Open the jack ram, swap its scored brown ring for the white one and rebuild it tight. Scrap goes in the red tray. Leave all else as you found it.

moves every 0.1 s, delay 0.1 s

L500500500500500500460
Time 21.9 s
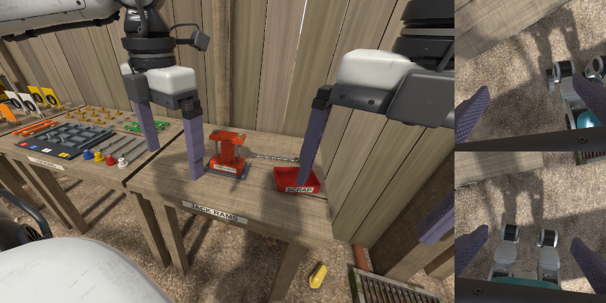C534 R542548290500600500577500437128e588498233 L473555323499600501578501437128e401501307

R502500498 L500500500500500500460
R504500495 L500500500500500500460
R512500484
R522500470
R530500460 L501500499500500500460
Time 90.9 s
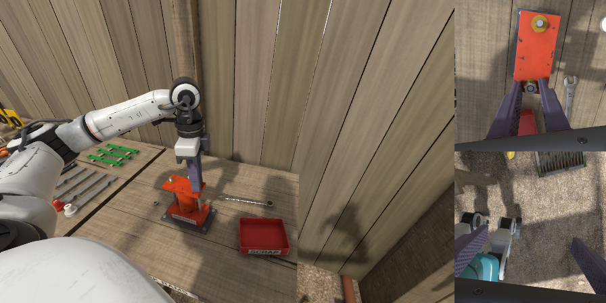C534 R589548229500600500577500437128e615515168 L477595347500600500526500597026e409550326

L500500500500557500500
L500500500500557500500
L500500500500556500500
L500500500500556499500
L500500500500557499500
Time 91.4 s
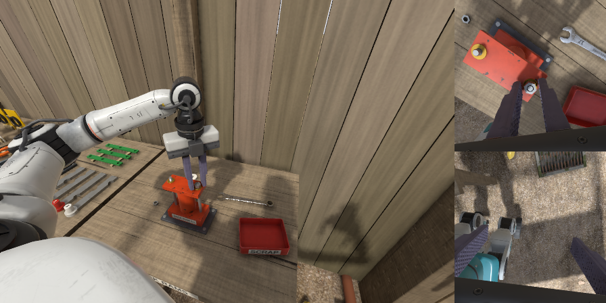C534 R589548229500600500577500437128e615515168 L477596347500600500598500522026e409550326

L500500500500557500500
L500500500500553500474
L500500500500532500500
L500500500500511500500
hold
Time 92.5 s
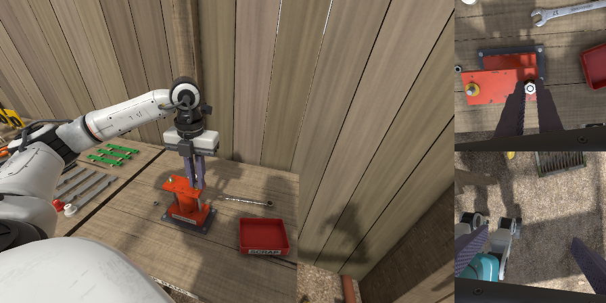C534 R589548229500600500577500437128e615515168 L477595347500600500600500497016e409550326

L500500500500443500500
L500500500500443500500e500496500
L500500500500444501500
L500500500500444500500
L500500500500443500500
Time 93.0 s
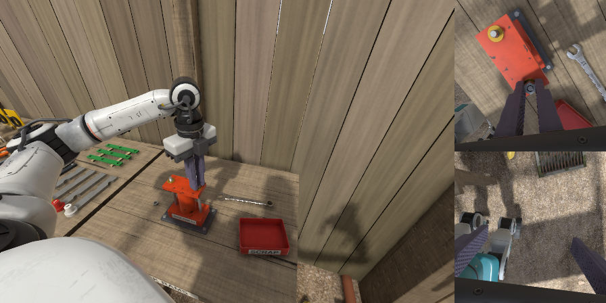C534 R589548229500600500577500437128e615515168 L477596347500600500550500587016e409550326

L500500500500443501500
L500500500499443500500
L500500500500443500500
L500500500500443501500
L500500500500443501500
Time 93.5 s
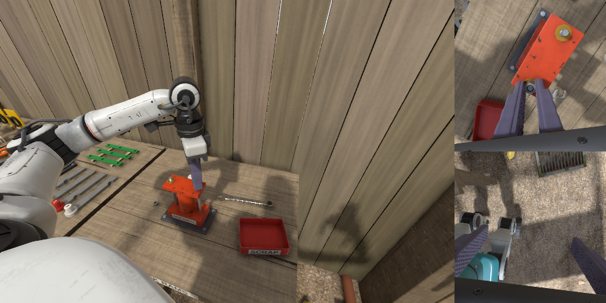C534 R589548229500600500577500437128e615515168 L477595347500600500445500584016e409550326

L500500500500444500500
L500500500500444500500
L500500500500443501500
L500500500500443500500
L500500500500443500500
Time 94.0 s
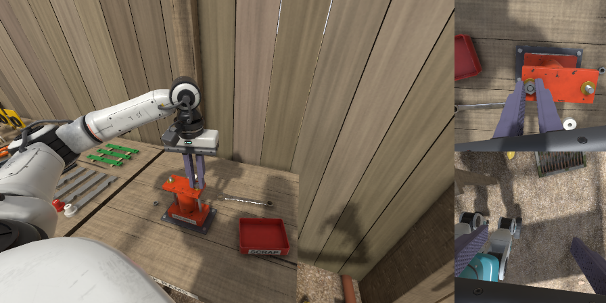C534 R589548229500600500577500437128e615515168 L477595347500600500400500490016e409551326

L500500500499443501500
L500500500499443501500e501498501
L500500500500444501500
L500500500500444501500
L500500500500447500510
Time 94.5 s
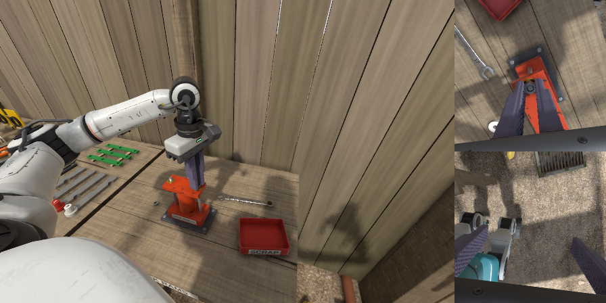C534 R589548229500600500577500437128e615515168 L477595347500600500462500407016e409550326

L500500500500467500500
hold
hold
L500500500500500500500
hold
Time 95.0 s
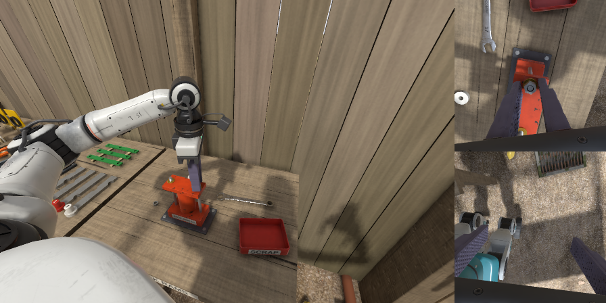C534 R589548229500600500577500437128e615515168 L477595347500600500501500400026e409550326

L500500500500504500500
L500500500500524500500
L500500500500546500500
L500500500500555500500
L500500500500556500500
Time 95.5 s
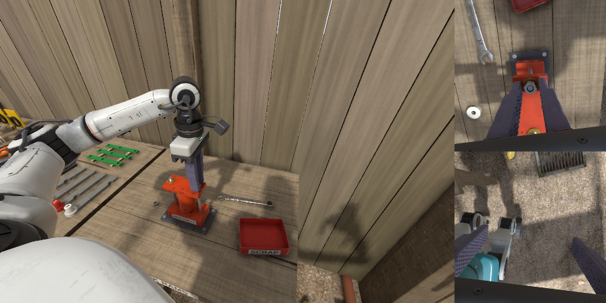C534 R589548229500600500577500437128e615515168 L477595347500600500456500410026e409550326

L500500500500557500500
L500500500500557500500
L499500500500557499500
L499500500500557499500
L500500500500556499500
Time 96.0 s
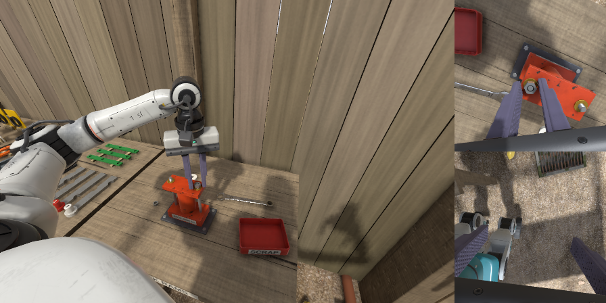C534 R589548229500600500577500437128e615515167 L477595347500600500400500498026e409551326

L501500500500556500500
L500500500500557500500
L500500500500557499500e497496499
L500500500500557499500
L500500500501557499500
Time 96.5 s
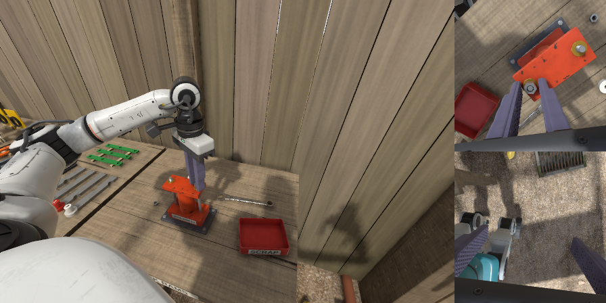C534 R589548229500600500577500437128e615515168 L477595347500600499452500588026e409550326

L500500500500556499500
L500500500500556500500
L500500500500557500500
L500500500500557500500
L500500500500557500500
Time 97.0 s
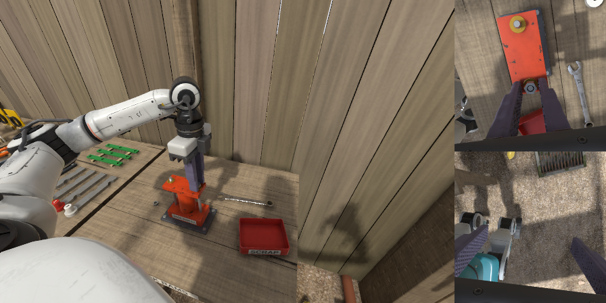C534 R589548229500600500577500437128e615515168 L477595347500600500555500583026e409550326

L500500500500557499500
L500500500500556499500
L500500500500556500500
L500500500500557500500
L500500501500553500474
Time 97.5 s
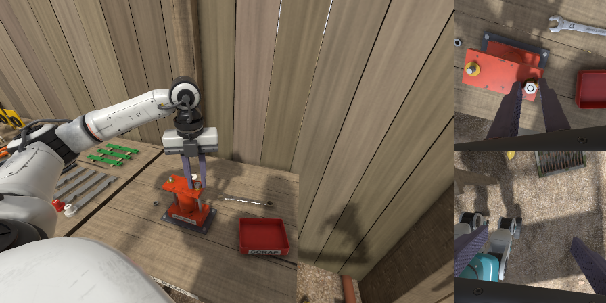C534 R589548229500600500577500437128e615515168 L477595347500600500599500489026e409550326

L500500500500532500500
L500500500500511500500
hold
hold
hold
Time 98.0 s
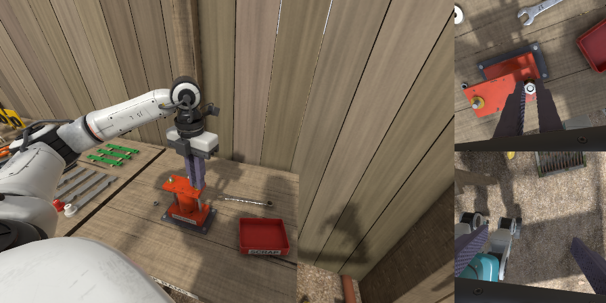C534 R589548229500600500577500437128e615515168 L477595347500600499587500451016e409550327

L500500500500496500500
L500500500500476500500
L500500500500454500500
L500500500500445500500
L500500500500444501500e499497500
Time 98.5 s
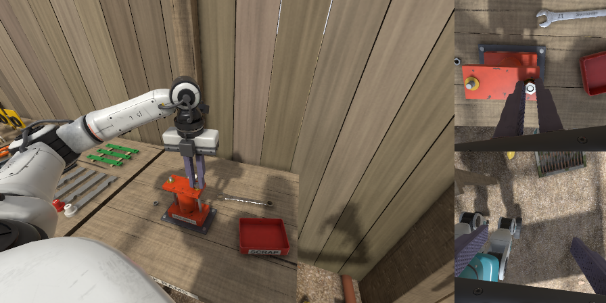C534 R589548229500600500577500437128e615515168 L477595347500600500600500507016e409551326

L500500500500443501500
L500500500500443500500
L500500500500443500500
L500500500500443501500
L500500500500444501500
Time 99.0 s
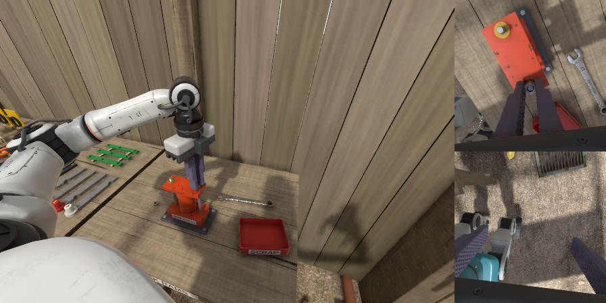C534 R589548229500600500577500437128e615515167 L477595347500600500539500592016e409550326

L500500500500444500500
L500500500500443500500
L500500500500443500500
L500500500500443500500
L500500500499443501500
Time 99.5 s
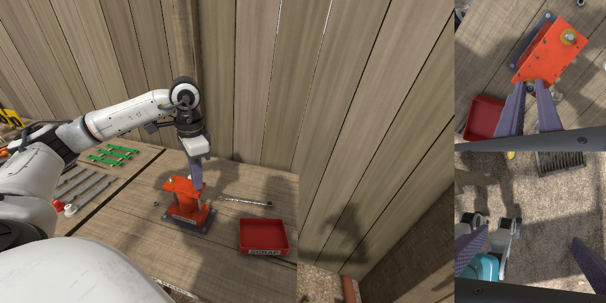C534 R589548229500600500577500437128e615515168 L477595347500600500437500577016e409550326

L500500500499443501500
L500500500500443500500
L500500500500444500500
L500500500500444501500
L500500500500443501500e501497501
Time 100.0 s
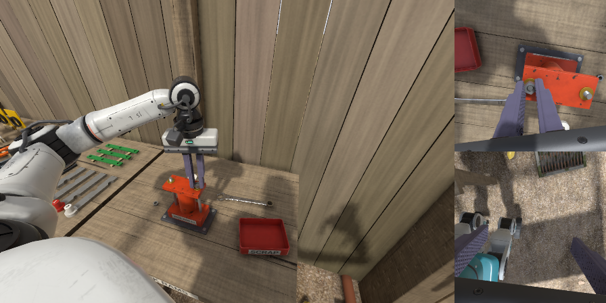C534 R589548229500600500577500437128e615515168 L477595347500600500402500480016e409551326

L500500500500443501500
L500500500500443501500
L500500500500443501500
L500500500499443500500
L500500500499448500510
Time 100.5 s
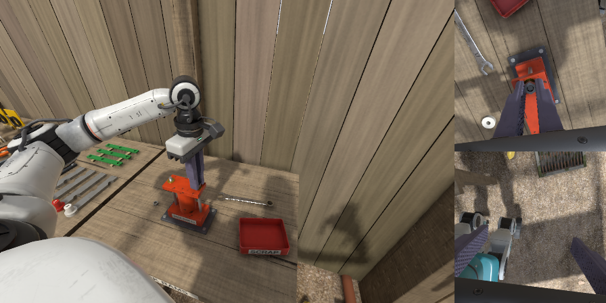C534 R589548229500600500577500437128e615515168 L477595347500600500473500404016e409550326

L500500500500468501500
L500500500500489501500
hold
hold
hold
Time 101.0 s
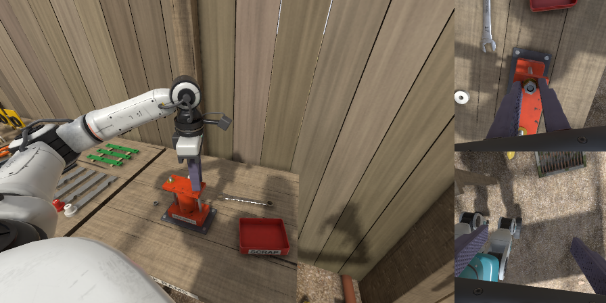C534 R589548229500600500577500437128e615515168 L478595347500600500502500400026e409550327

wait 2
L499500500500524499500
L499500500500548499500
L500500500500556500500
L501500500500557500500
L500500500500557499500
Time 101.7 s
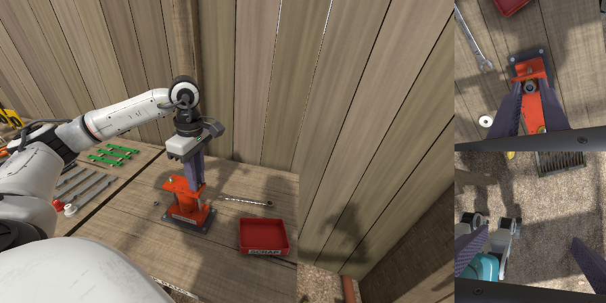C534 R589548229500600500577500437128e615515168 L477595347500600500437500422026e409550327

L499500500500557499500
L500500500501556500500
L500500500501556500500
L500500500500557499500
L500500500500557499500
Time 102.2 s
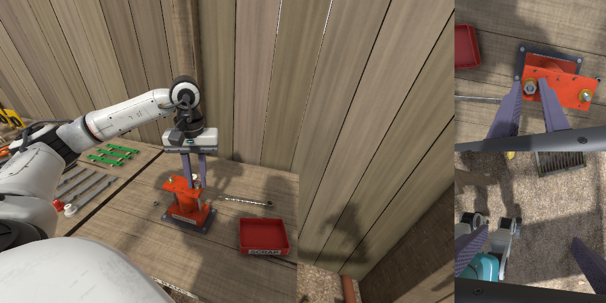C534 R589548229500600500577500437128e615515168 L477595347500600500402500519026e409550326

L500500500500557500500
L500499500500557500500e501497501
L500499501500556499500
L500500500500556499500
L500501500500557499500
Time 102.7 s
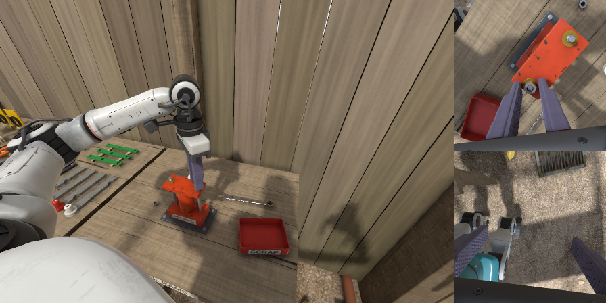C534 R589548229500600500577500437128e615515168 L477595347500600499471501596026e409550326

L500500500501557499500
L500500500501557500500
L500500500500557500500
L500500500500556500500
L500500500500556500500
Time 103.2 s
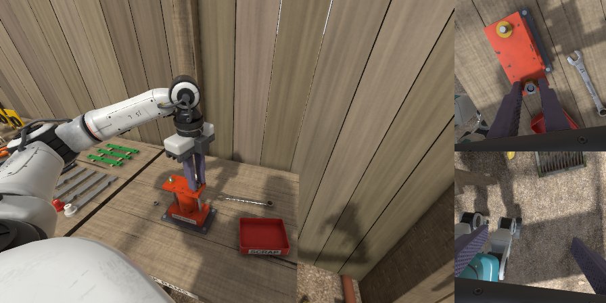C534 R589548229500600500577500437128e615515168 L477595347500600500572500569026e409550326

L500500500500557500500
L500500500500557499500
L500500500500557499500
L500500500500553500474
L500500500500532500500
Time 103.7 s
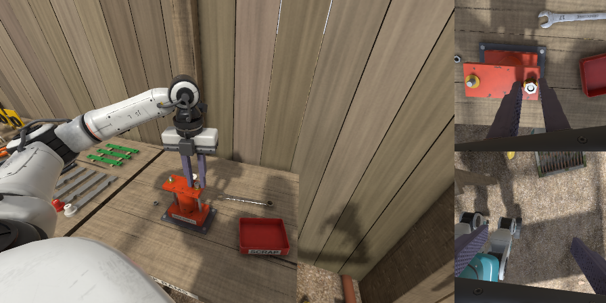C534 R589548229500600500577500437128e615515168 L477595347501600500595499469026e409550326

L500500500500511500500
hold
hold
hold
L499500500500496500500
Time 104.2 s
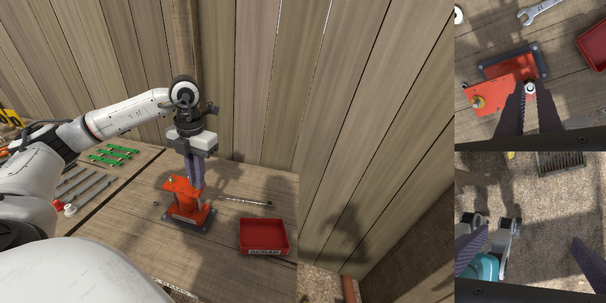C534 R589548229500600500577500437128e615515168 L477595347500600499587499451016e409550326

L499500500500475501500
L499500500500454501500e499496500
L500500500500445501500
L500500500500443501500
L500500500500443501500
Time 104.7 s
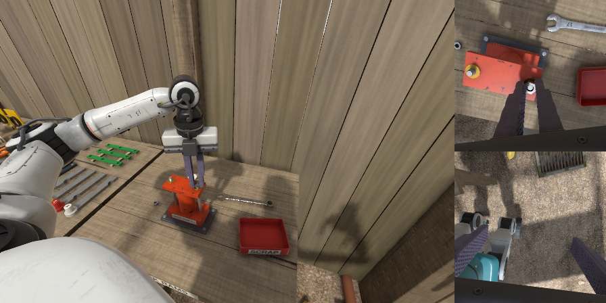C534 R589548229500600500577500437128e615515168 L477595347500600500596500529016e409549326

L499500500500444501500
L499500500500444501500
L500500500499443500500
L500500500499443500500
L500500500499443501500
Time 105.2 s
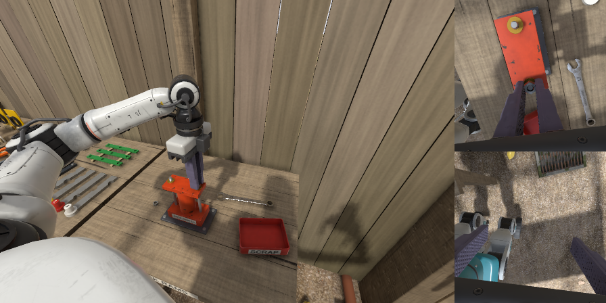C534 R589548229500600500577500437128e615515168 L477595347501600500519500598016e409550326

L500500500499443501500
L500500500500443501500
L500500500500444501500
L500500500500444500500
L500500500500443500500
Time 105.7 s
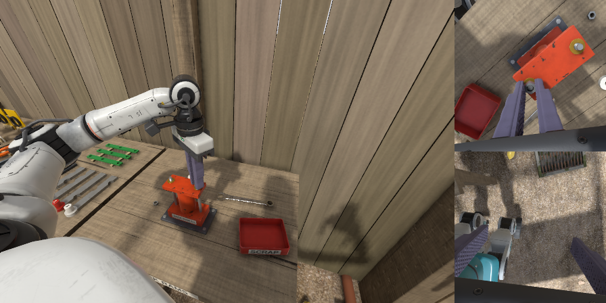C534 R589548229500600500577500437128e615515168 L477594347500600500422500562016e409550326

L500500500499443500500
L500500500499443501500
L500500500500443501500
L500500500500443501500e499497500
L499500500500443500500
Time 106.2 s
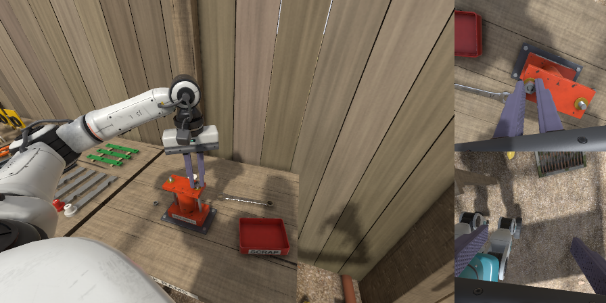C534 R589548229500600500577500437128e615515168 L477594347500600500409500459016e409550326

L499500500500444501500
L499500500499444501500
L500500500499443501500
L499500500500447501510
L499500500500467500500
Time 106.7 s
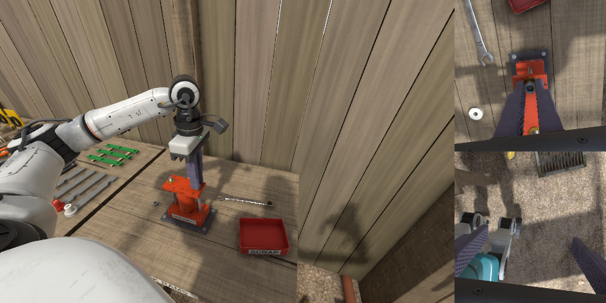C534 R589548229500600500577500437128e615515168 L477594347500600500492500400016e409550326

hold
hold
L501501500500504501500
L501501500500520500500
L500500500500536500500
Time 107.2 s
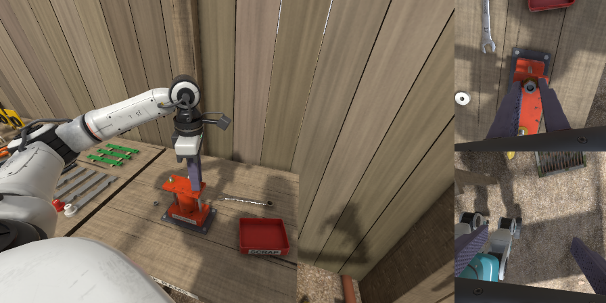C534 R589548229500600500577500437128e615515168 L477595347500600500481500402026e409550326

L499499500500544500500
L500500500500545500500
L500500500500545500500
L500500500500542499474
L500500500500526499500
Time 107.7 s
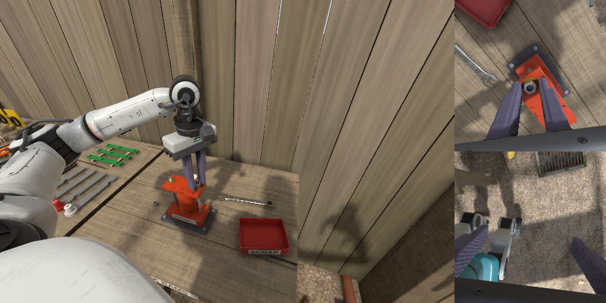C534 R589548229500600500577500437128e615515168 L477595347500600499418500442026e409550326

L500500500500509500500
hold
hold
hold
L500500500500497500500
